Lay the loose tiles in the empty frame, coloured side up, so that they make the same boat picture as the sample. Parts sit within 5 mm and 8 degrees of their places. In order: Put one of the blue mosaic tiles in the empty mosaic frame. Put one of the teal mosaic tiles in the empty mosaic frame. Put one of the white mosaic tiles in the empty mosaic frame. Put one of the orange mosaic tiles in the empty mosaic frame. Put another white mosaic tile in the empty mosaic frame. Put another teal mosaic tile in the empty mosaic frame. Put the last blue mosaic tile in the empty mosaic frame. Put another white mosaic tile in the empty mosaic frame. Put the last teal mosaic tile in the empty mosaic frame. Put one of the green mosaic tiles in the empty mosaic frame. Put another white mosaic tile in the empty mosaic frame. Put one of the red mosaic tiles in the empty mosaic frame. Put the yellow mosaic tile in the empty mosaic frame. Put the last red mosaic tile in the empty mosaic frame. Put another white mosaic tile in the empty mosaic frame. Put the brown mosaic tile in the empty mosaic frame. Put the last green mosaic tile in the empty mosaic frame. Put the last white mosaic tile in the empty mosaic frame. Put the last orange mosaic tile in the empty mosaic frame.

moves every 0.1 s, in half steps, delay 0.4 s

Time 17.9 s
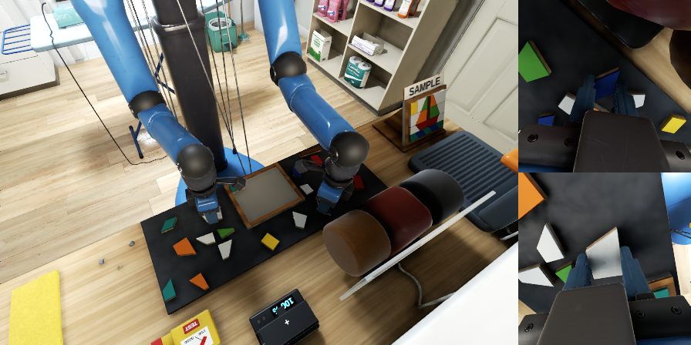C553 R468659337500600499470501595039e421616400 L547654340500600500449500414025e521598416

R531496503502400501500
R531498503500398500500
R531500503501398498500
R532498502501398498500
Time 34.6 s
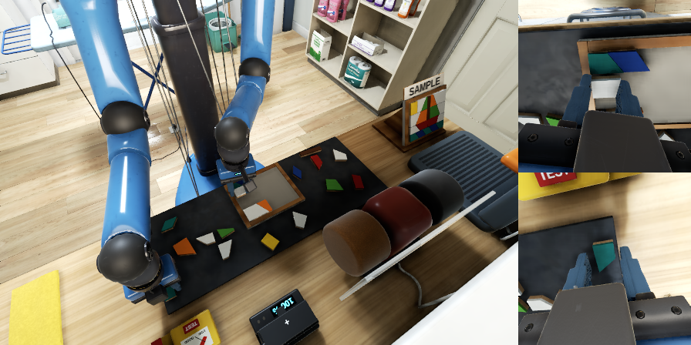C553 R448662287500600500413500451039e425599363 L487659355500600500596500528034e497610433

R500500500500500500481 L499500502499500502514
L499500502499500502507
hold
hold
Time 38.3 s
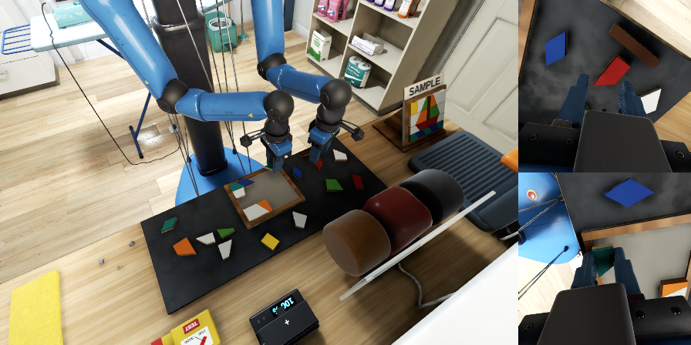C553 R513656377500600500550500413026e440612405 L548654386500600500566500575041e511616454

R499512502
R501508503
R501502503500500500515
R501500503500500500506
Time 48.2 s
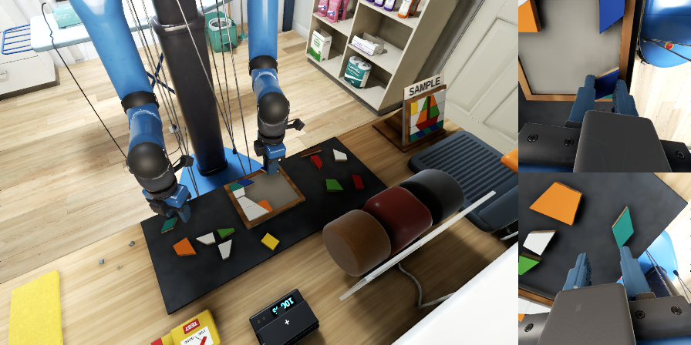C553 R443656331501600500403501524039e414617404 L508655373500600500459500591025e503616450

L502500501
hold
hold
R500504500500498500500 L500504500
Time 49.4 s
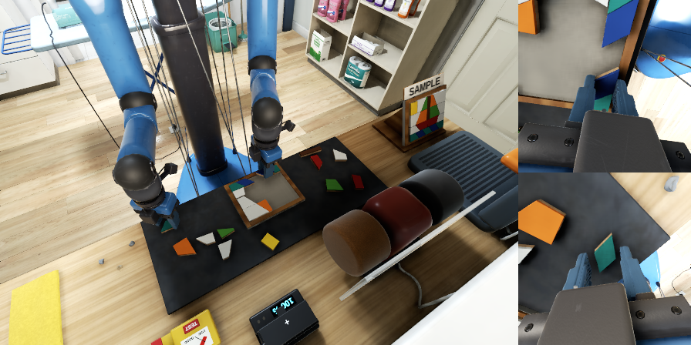C553 R439662330500600500401500516039e413617404 L506659373500600500451500587025e503616451

hold
R500500500498500499481 L500500500500500500514
L500500500500500500506
R500500500500500500500
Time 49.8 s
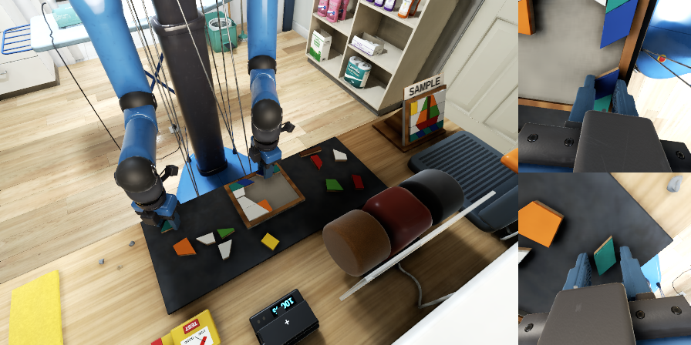C553 R439663330500600500401500516039e413617404 L506660373500600500451500587025e503616452

hold
hold
hold
hold
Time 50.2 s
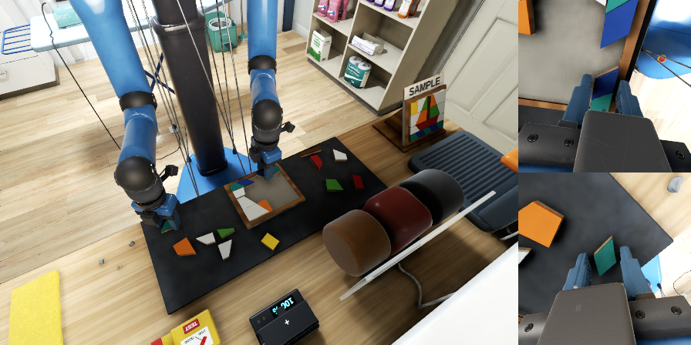C553 R439663330500600500401500516031e413617405 L506660373500600500451500587032e503616452

hold
R500484500 L499488502
R502468501500498500500 L502476501500498500522
R511464509500486500500 L513472499500484500500
R526466519500470500500 L524474496500466500500
R549474531500448500500 L542486494500440500500
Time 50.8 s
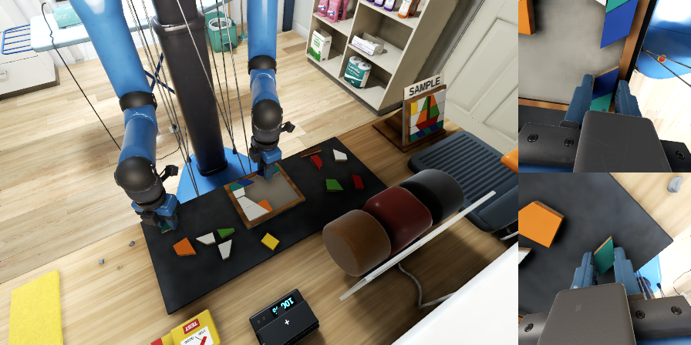C553 R439661330500600500401500516026e413617404 L506658373500600500451500587031e503616451

R567484543502428501500 L560496491500416500500
R577492550502418501500 L569500490500404500500
R582498553501414498500 L571500489500400500500
R582500553501410498500 L571498489500398500500
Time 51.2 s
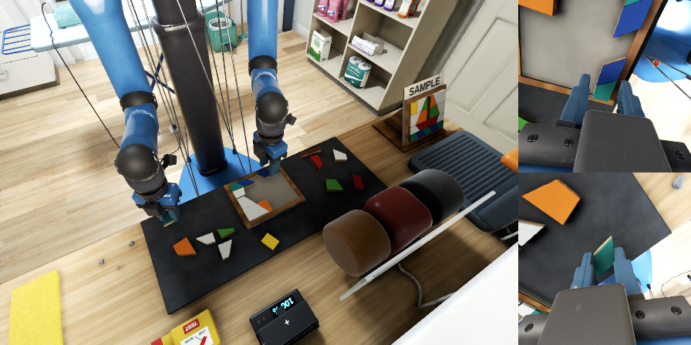C553 R447654335500600499401500485026e414617405 L513654372500600500423500564053e504616449

R580500554501410498500 L571498489501398498500
R581500555501412498500 L571500489501398498500
R582500553501412498500 L571500489500398500500
R582502553500410500500 L574502488498398499500
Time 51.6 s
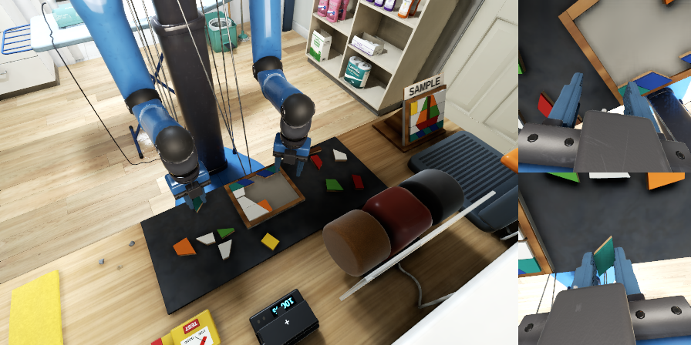C553 R463654345500600500426499433026e417617407 L527654370499600500400499502053e509615445

R582504553500412500500 L572506487499398497500
R579504551501416498500 L569510490501402498500
R571506546501422498500 L563512491500410500500
R554506535501440498500 L548512493500430500500
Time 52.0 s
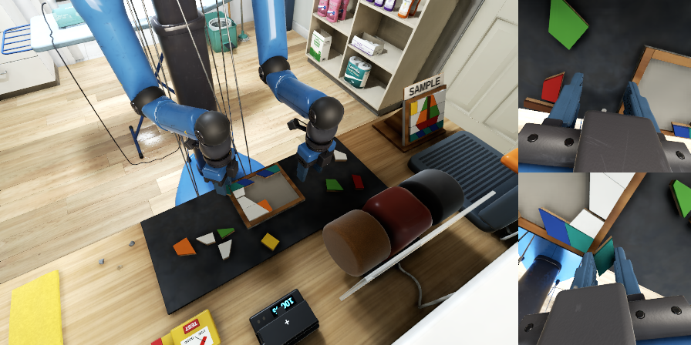C553 R481654357499600500486499401026e422617406 L544654367500600500428500430053e515612440

R535504523501462498500 L529508495498454499500
R516502513500482500500 L513504499498478499500
R504500505500494500500 L503500499
hold
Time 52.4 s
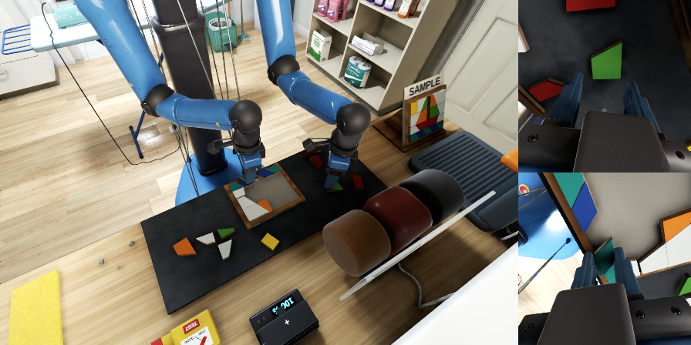C553 R497655368500600500545500411026e429615406 L558657365499600500491500400053e521609435

hold
R501502498 L500506500
R501508498 L500512500
R500512500 L500516500
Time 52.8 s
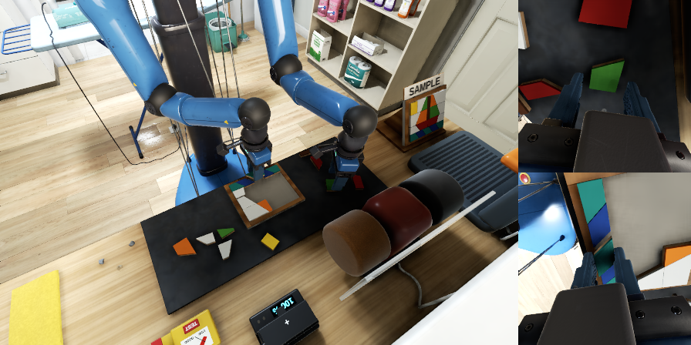C553 R498656369500600500550500413026e430615406 L559657365500600500497500400053e522609435

R497512501 L500518500
R499512502 L499516502
R500510500 L499512502
R499506502 L500508500
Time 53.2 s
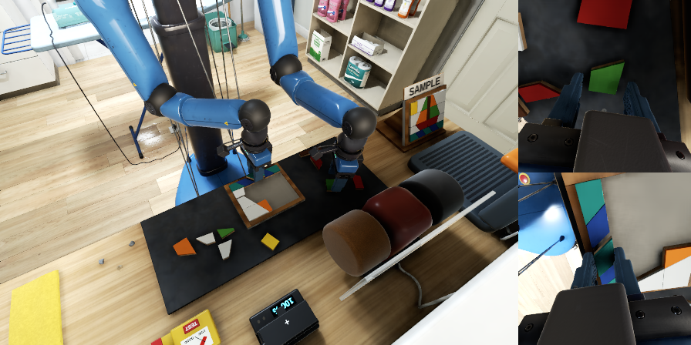C553 R499658368500600500550500413026e430615406 L559660365500600500497500400053e521609435

L500504500
R499500502
R499500502500502500515 L500500500501500498481
R499500502500502500506
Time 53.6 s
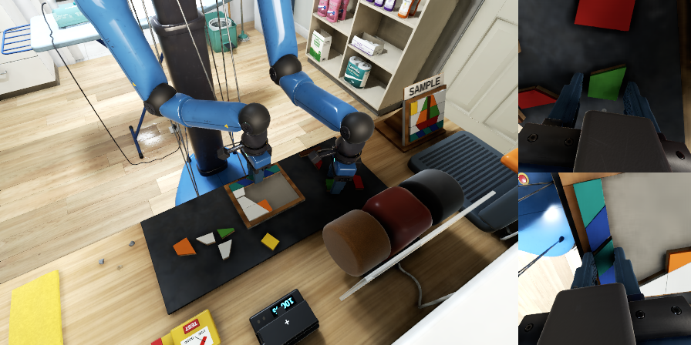C553 R498660369500600500550500413026e429615406 L559663365500600500497500400053e521609435

L500498500500500500500
hold
hold
hold
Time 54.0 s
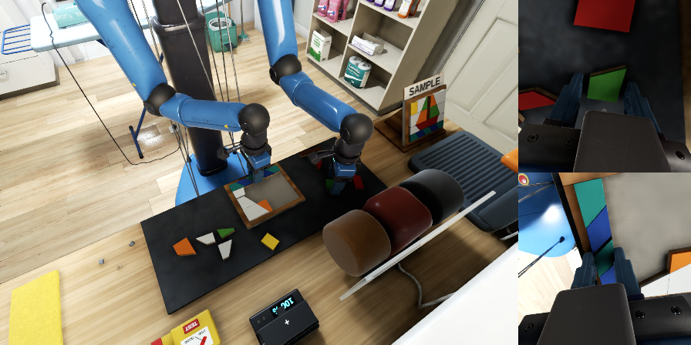C553 R498660369500600500549500413038e429615406 L559663365500600500497500400043e521609435

L500500500500500500494
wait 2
R500488500 L500484500
R499476497500500500508 L497470501500502500500
R493470488 L485464497500516500500
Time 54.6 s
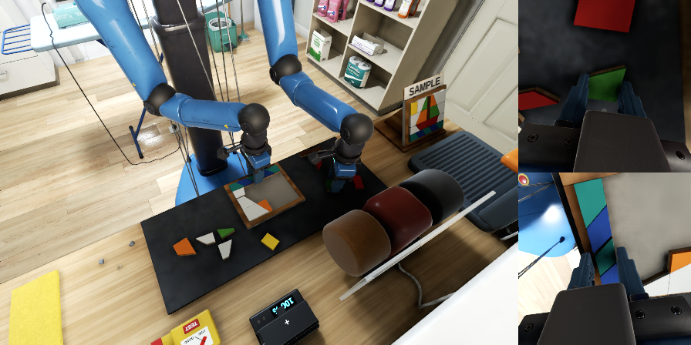C553 R498660369500600500549500413032e429615406 L559663365500600500497500400039e521609435

R484474478 L471466493500534500500
R474484459500502500500 L452474490500560500500
R465494444500504500500 L433484485500584500500
R460500436500504500500 L423492483502596501500
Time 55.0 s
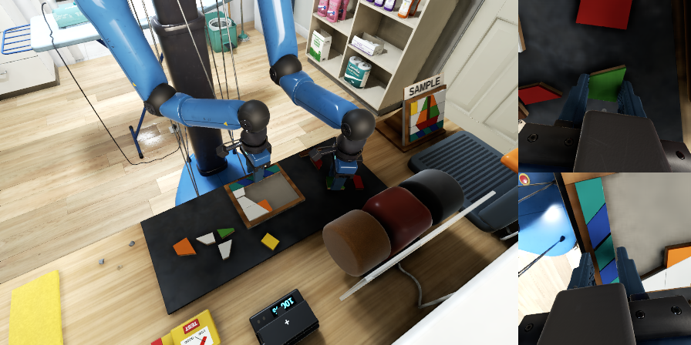C553 R498656368500600500549500413032e430615405 L558658364500600500491500400039e521609435

R458500432500504500500 L419496481502600501500
R458500432500506500500 L419498481500600500500
R458500432 L419500481499602502500
R457500434499504502500 L418500483501602503500
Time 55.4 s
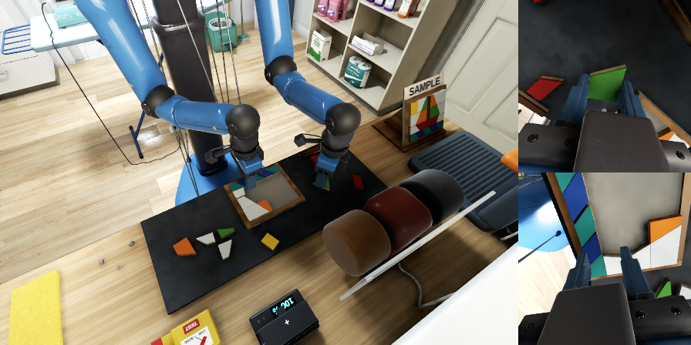C553 R489654354500600500547500412040e428615402 L542654361500600500430500429039e516610435

R457500434499506502500 L418500483500602500500
R458502432 L419502481500604500500
R458506432498504499500 L421504482500602500500
R459510435498504499500 L423504483499598502500
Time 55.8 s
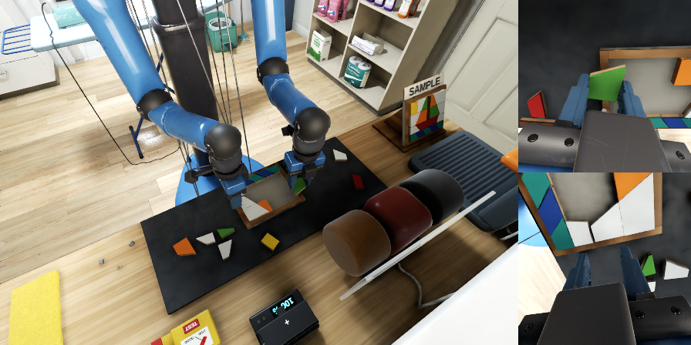C553 R480654339500600501543501410040e427614397 L524654357500600500400500499039e510610434

R462512440499504502500 L427504484499590502500
R472512455499504502500 L445504489500568500500
R482510472 L465504492500546500500
R493506486 L483502496500522500500
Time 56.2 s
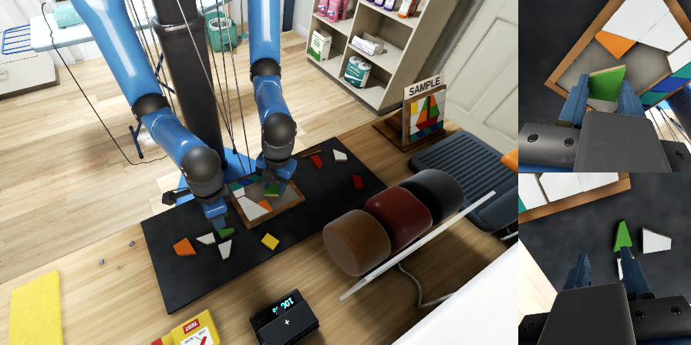C553 R470656325500600501540500409040e427612391 L506655353500600500428500569039e504610432

hold
L501500503499500502500
hold
R499498502
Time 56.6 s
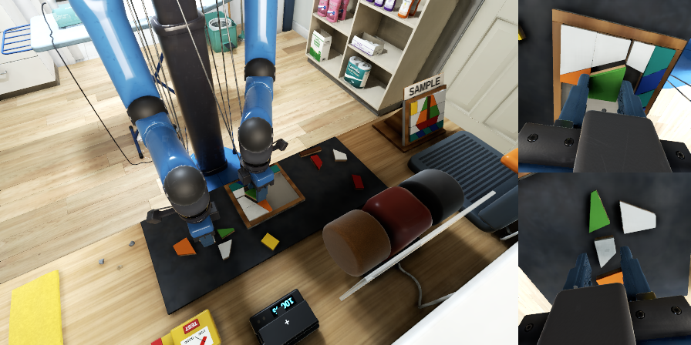C553 R467658319500600500539500408040e427611387 L499655352501600500451500587039e501609431

R499500502
R500506500 L500502500
R500512500500502500500 L500506500503500499500
R500516500 L500512500
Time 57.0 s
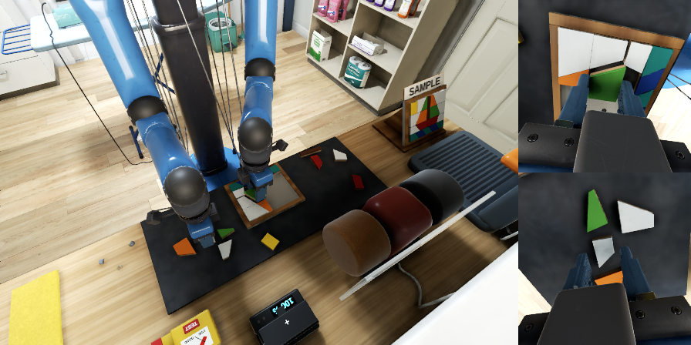C553 R467657319500600500539500408040e427611387 L499656352500600499451500587039e501609431

R500518500 L500514500500500500500
R499516502 L500512500
R499512502 L498510499
R500508500 L499506497
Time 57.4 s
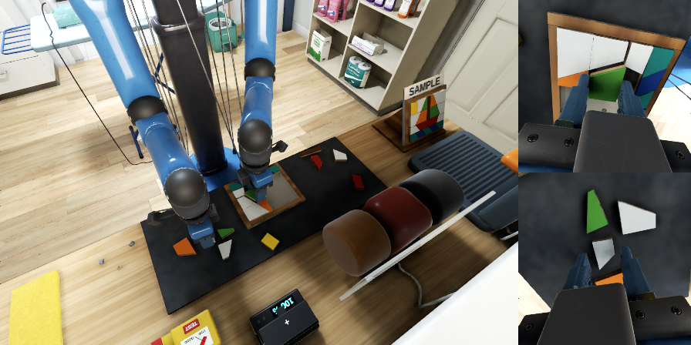C553 R467660319500600500538500408040e426611387 L499657352500600501451499587039e501609430

L499502497
hold
hold
R502500501500500500481 L500500500500500500515
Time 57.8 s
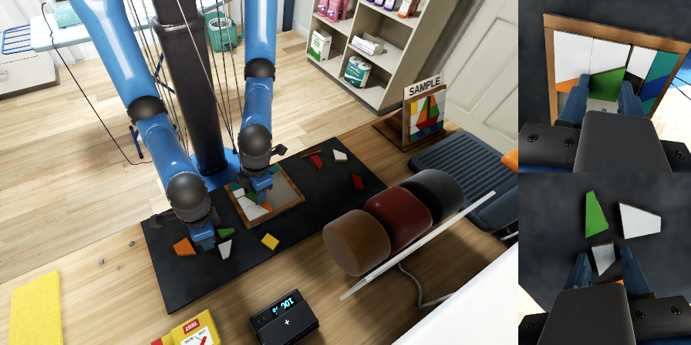C553 R467663319500600500538500408040e426611388 L499660351500600500451500587039e501609431

L500500500500500500506
R499498502
L500498500
hold
R500500500
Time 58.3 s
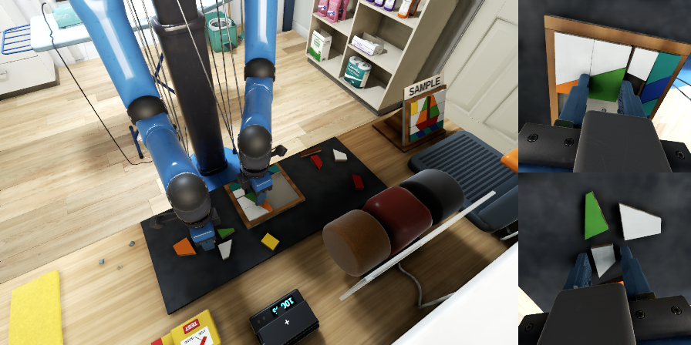C553 R467663319500600500538500408040e426611387 L499660351500600500451500587039e501609430

hold
R500500500500500500494
hold
hold
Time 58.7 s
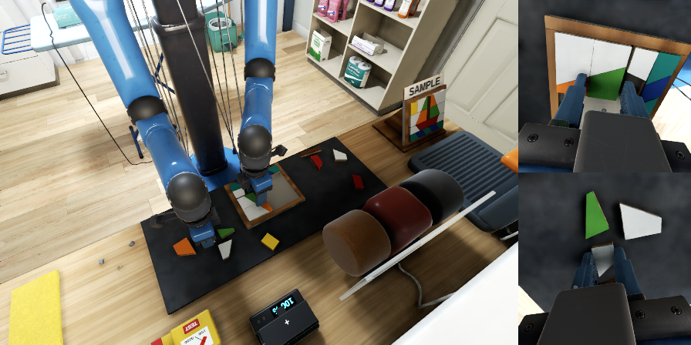C553 R467663319500600500538500408025e426612388 L499660351500600500451500587045e501609430

R500486500 L500488500
R502470501 L502476501500498500494
R513464513 L512472510500490500500
R527464529500498500500 L526474522500478500500
R546474551500496500500 L547484538500460500500
R564484570500494500500 L567494551500446500500
R575492579500494500500 L577500557500438500500
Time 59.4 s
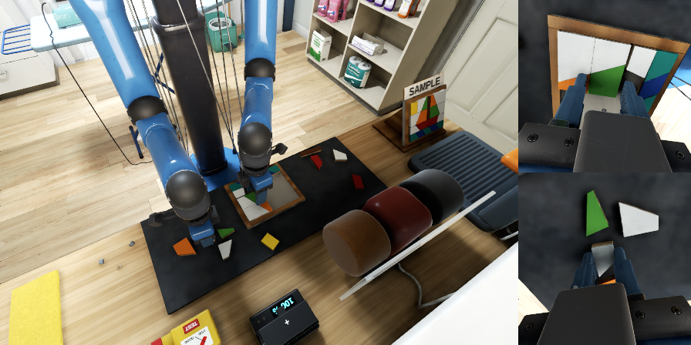C553 R467659320500600500538500408025e427611388 L500656351500600500449500586045e502609431

R578496581500494500500 L580500561500434500500
R579498584501494498500 L581500562501432498500
R579500584503494499500 L582502560501432498500
R577502583 L581504559500434500500
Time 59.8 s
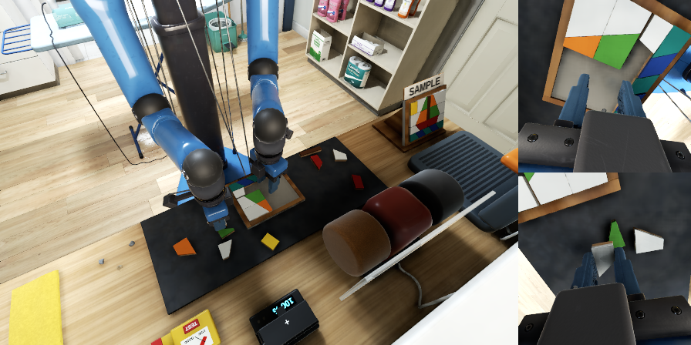C553 R481654334500600499542500409025e430612393 L514653362500600500420500559039e506613439

R577504583501496498500 L580506561500434500500
R575504579501494498500 L578510560501436498500
R569506573500494500500 L572514554501442498500
R552506555 L555512540501456498500
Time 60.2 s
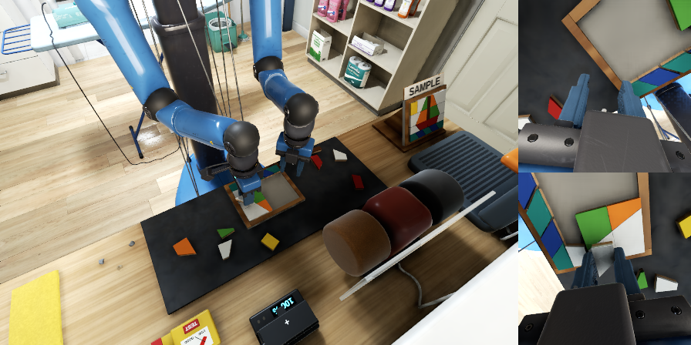C553 R497654351499600500545500411025e436612398 L530654374500600500401500517039e509616449

R534504536501498498500 L533510526503470499500
R515502517501498498500 L517506511500486500500
hold
R500498500 L498498499501500498500
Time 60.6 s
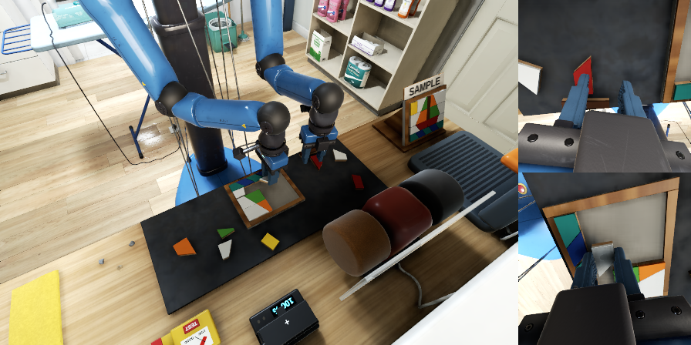C553 R514655369499600499549500413025e443610402 L548657387500600500405500468039e511617455

hold
L500500500
hold
hold
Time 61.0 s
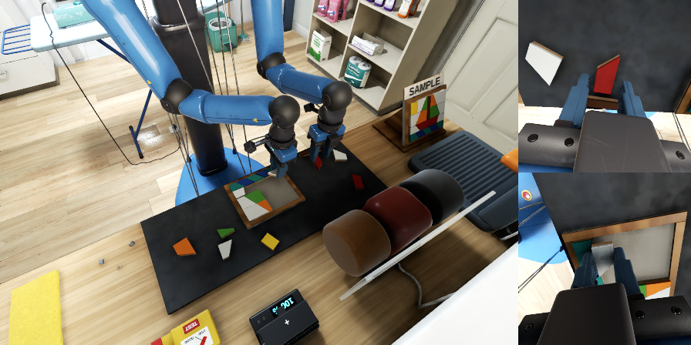C553 R516656371500600500549500413025e443610402 L550657389500600500408500462039e511617456

hold
L500500500
hold
hold
